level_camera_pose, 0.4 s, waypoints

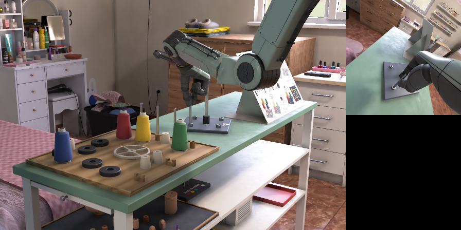R 69 355 1599, -6 99 11, 69 -4 72, 0, tips 20 45 148, 22 67 150, 8 54 76, -13 52 68. Base. Camera 464, 0 25 97, 100 -1 0
R517589650494599511569496572000t500500500i500500500m500500500r500500500 B500500500

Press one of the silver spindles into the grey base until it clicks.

R518590650494599511569496573001t503516494i503484494
